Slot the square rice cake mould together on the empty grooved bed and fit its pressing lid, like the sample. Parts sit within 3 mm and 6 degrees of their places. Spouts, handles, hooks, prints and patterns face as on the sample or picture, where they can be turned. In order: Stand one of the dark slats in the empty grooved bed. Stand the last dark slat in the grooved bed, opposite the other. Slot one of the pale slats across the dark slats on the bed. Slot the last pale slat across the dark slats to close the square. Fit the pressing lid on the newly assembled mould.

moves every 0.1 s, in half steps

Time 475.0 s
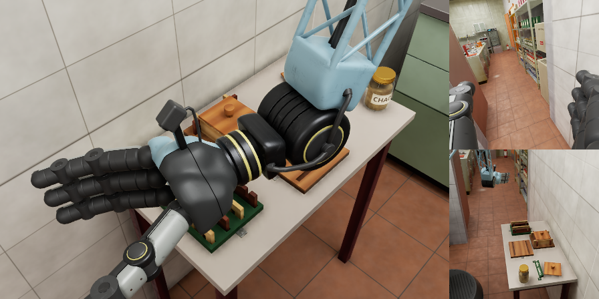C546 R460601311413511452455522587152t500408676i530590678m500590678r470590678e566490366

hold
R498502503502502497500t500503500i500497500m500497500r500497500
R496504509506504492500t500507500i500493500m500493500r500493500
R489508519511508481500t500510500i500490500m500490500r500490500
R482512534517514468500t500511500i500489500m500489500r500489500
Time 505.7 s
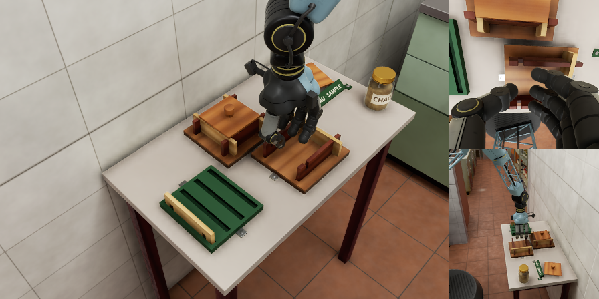C546 R526672418506600507572490569018t500478676i530519678m500519678r470519678e582505394

R407504434499500502500e436512476
R407504434e440514478
R409506435499500502500e440516478
R408506432498500503500e441520477
R408508432e441522477
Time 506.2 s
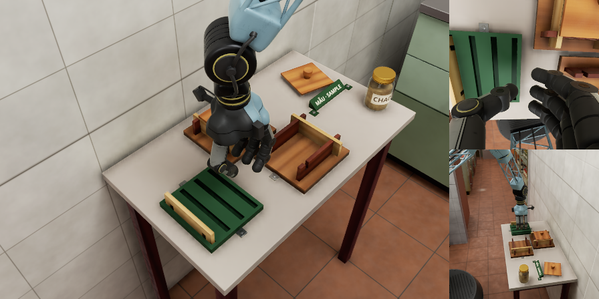C546 R500673400505600506572493569018t500478676i530519678m500519678r470519678e564509387

R409508435499500502500e439524475
R410508436497500501500e440528474
R412510437
R427510448499500502500
R445510460
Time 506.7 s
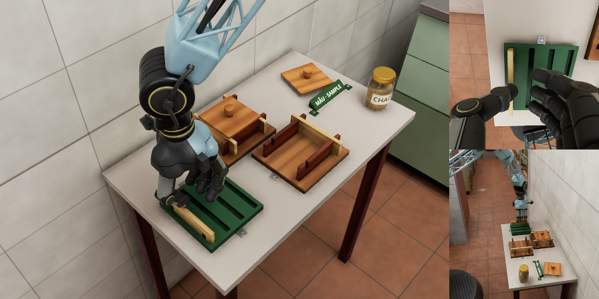C546 R478676384505600504572493569018t500478676i530519678m500519678r470519678e549517381

R466508475
R480506486
hold
R498500499499500502500
hold
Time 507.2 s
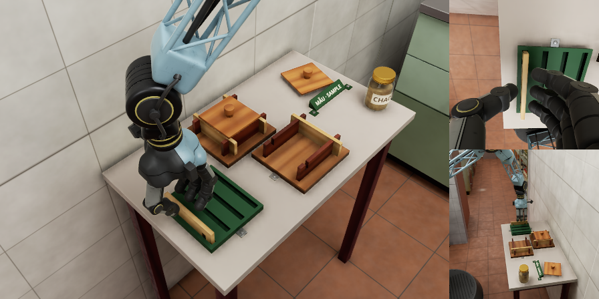C546 R474677381504600504572494569018t500478676i530519678m500519678r470519678e545519379

hold
R508510496
R516518491501500503500
R517526490
R514526490t500501500i500498500m500498500r500498500
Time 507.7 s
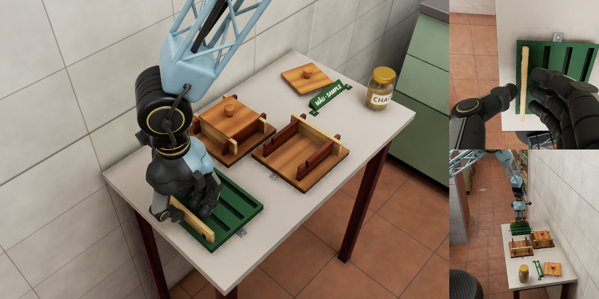C546 R477681379503600504572495569018t500478676i530519678m500519678r470519678e545520379

R509524494t500504500i500495500m500495500r500495500
R504520498m500495500
R501514498t500504500i500495500m500495500r500495500
R500508500t500504500i500495500m500495500r500495500
Rt500504500i500495500m500495500r500495500
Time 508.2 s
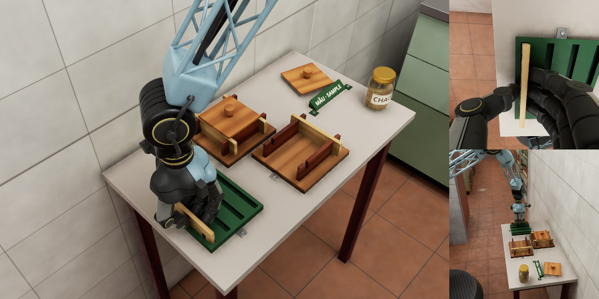C546 R477685379503600504572495569007t500483676i530513678m500513678r470513678e543522379

R500500500t500499500i500495500m500495500r500495500
Rt500504499i500498499m500498499r500498499
Rt500513494i500494497m500494497r500494497
R500498500t500523489i500491495m500490495r500490495
R500486500t500524488i500489495m500488495r500488495
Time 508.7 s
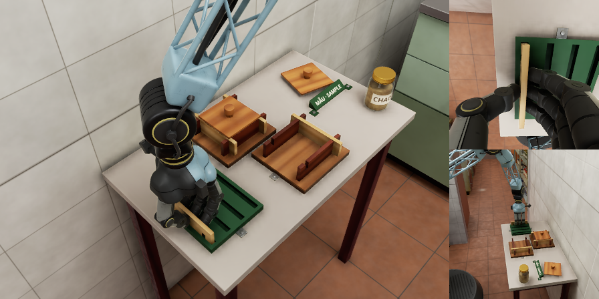C546 R478685379503600504572495569003t500484675i530511678m500511678r470511678e543522379

R503472502i500488495m500488495r500487495e508476491
R517464514e522468496
R535464526e538466509
R561466549501500498500
R581470562
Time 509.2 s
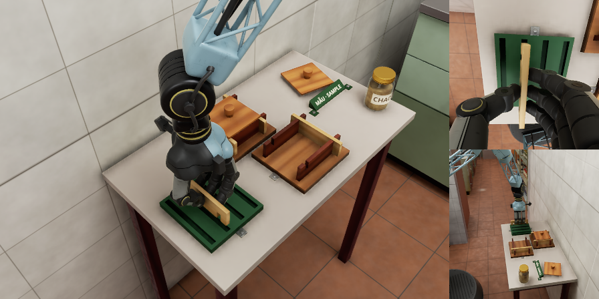C546 R488676387503600505572494569003t500485675i530511678m500511678r470511678e551514380

R589474568
R592478570
R591482572501500498500e567472526
R591484572e565476522
R591484569499500497500e566480523
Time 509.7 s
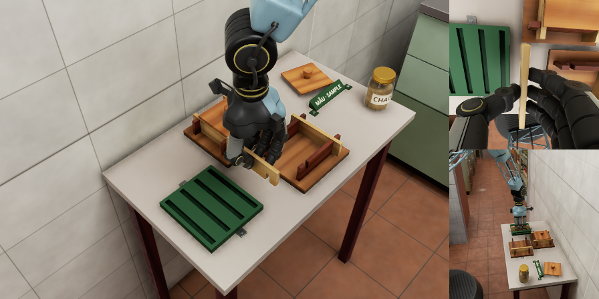C546 R513670406504600505572494569003t500485675i530511678m500511678r470511678e570506388

R589486568499500497500e566484523
R575490556
R556496543501500498500
R534500528
R519504515
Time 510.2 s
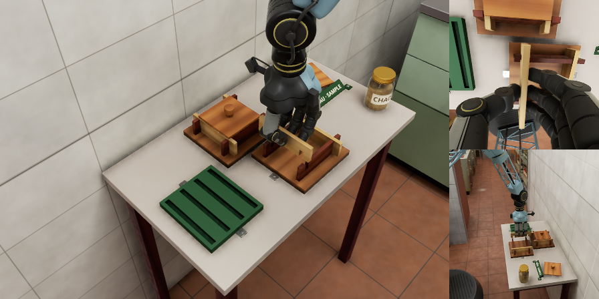C546 R529669418505600505572493569003t500485675i530511678m500511678r470511678e584503393

hold
R502500501
R500498500501500498500
hold
R501500498
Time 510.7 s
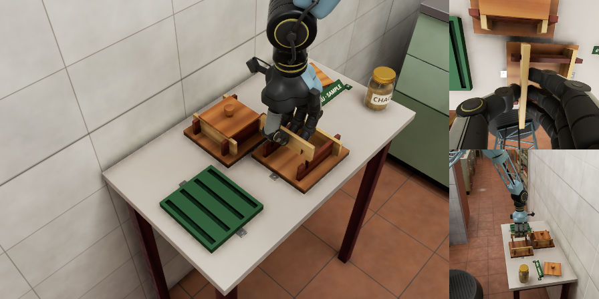C546 R529669419506600506572492569003t500485675i530511678m500511678r470511678e584503394

R502504497
R505506496503500499500
R506508495504500498500
R505508493
R502508497501500498500
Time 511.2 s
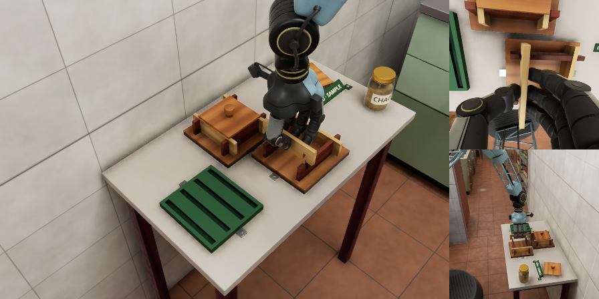C546 R530671418507599508572490569003t500485675i530511678m500511678r470511678e581503392

R503510499
R501510498
R501510498
R500512500
R498512499
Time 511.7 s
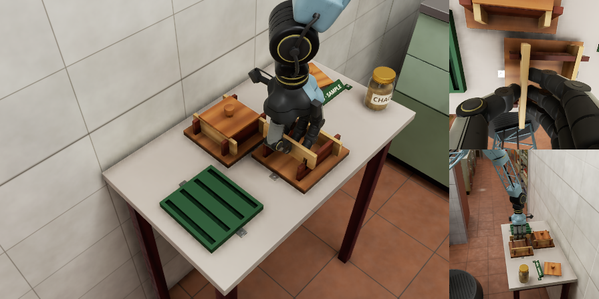C546 R531675417507599508571490569003t500485675i530511678m500511678r470511678e579505393

R500510500
R500510500
R500510500
R500510500
R502510501
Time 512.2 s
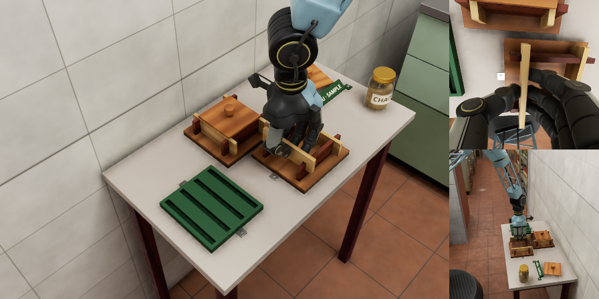C546 R531677417507599508571490569003t500485675i530511678m500511678r470511678e578507394

R500512500r500487494
R500512500
R500512500
R500510500
R500510500
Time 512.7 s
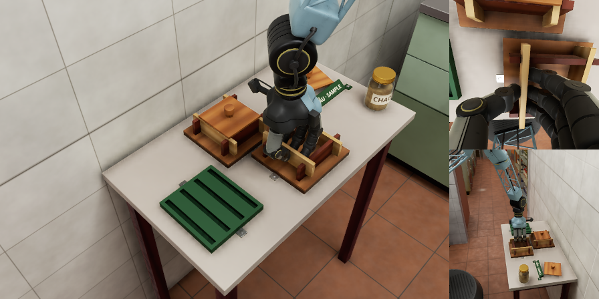C546 R531681417507599508571490569003t500485675i530511678m500511678r470511678e576509395

R500510500
R500510500
R500510500
hold
hold
